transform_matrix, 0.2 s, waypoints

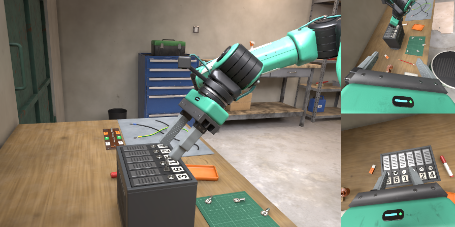R 702 -115 205, 63 -12 -77, -17 -99 1, 60. L 561 211 361, 27 -76 -59, -91 0 -42, 110. Camera 935 330 422, -44 -85 -28, -89 45 4
right matrix: 0.757 -0.167 0.632 0.702 -0.119 -0.986 -0.118 -0.115 0.643 0.014 -0.766 0.205; gripper: 0.060
left matrix: -0.320 -0.907 0.273 0.561 -0.648 -0.001 -0.761 0.211 0.691 -0.421 -0.588 0.361; gripper: 0.110

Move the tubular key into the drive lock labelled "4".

right matrix: 0.756 -0.175 0.630 0.704 -0.125 -0.984 -0.124 -0.115 0.642 0.015 -0.766 0.199
left matrix: -0.321 -0.907 0.274 0.561 -0.649 -0.001 -0.761 0.211 0.690 -0.422 -0.588 0.361
